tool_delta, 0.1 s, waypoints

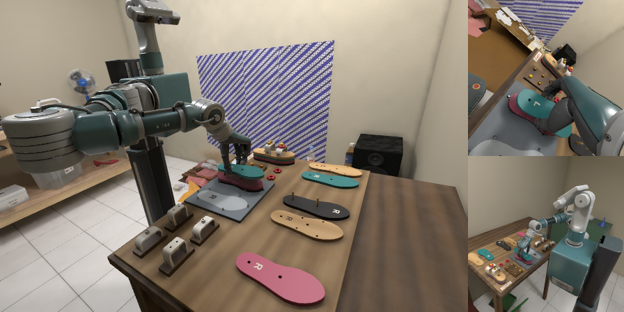R -20 312 652, 6 100 -3, 56 -1 83, 47, tips 15 12 125, 24 73 125, 6 74 126, -10 42 56, -22 42 51. Base. Camera 390, -3 39 92, 100 9 0

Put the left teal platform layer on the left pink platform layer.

R501499501500500500485t501519498i499493499m500489497r500500500l500500500 B500500500
